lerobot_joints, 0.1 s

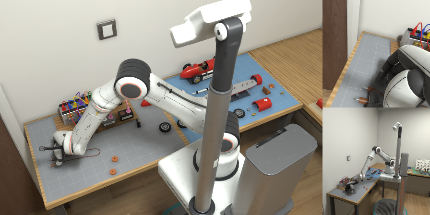R joints -52 47 103 92 -32 -6, 542 489 11, 11 35 -93, 96 -29 0, 9, tips 24 45 155, 25 89 157, 9 62 105, -14 57 94, -31 56 84. Torso joints 579. Base. Camera -463 567 1269, 58 -36 -73, -54 -84 -1
{"j1.pos": -52.4, "j2.pos": 47.0, "j3.pos": 102.8, "j4.pos": 91.7, "j5.pos": -31.8, "j6.pos": -6.4, "grip.pos": 7, "thumb_x.pos": 24.4, "thumb_y.pos": 44.9, "thumb_z.pos": 154.7, "index_x.pos": 24.7, "index_y.pos": 88.5, "index_z.pos": 156.9, "middle_x.pos": 9.0, "middle_y.pos": 61.8, "middle_z.pos": 105.0, "ring_x.pos": -14.1, "ring_y.pos": 56.7, "ring_z.pos": 93.9, "little_x.pos": -30.6, "little_y.pos": 55.8, "little_z.pos": 84.4, "t1.pos": 579.2, "forward.pos": 0.0, "left.pos": 0.0, "turn_left.pos": 0.0}

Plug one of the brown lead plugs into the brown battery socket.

{"j1.pos": -51.8, "j2.pos": 48.0, "j3.pos": 102.8, "j4.pos": 86.7, "j5.pos": -30.8, "j6.pos": -3.3, "grip.pos": 7, "thumb_x.pos": 24.4, "thumb_y.pos": 44.8, "thumb_z.pos": 154.7, "index_x.pos": 24.7, "index_y.pos": 87.9, "index_z.pos": 156.8, "middle_x.pos": 9.0, "middle_y.pos": 61.9, "middle_z.pos": 104.8, "ring_x.pos": -14.2, "ring_y.pos": 56.7, "ring_z.pos": 94.0, "little_x.pos": -29.9, "little_y.pos": 55.6, "little_z.pos": 84.5, "t1.pos": 579.2, "forward.pos": 0.0, "left.pos": 0.0, "turn_left.pos": 0.0}
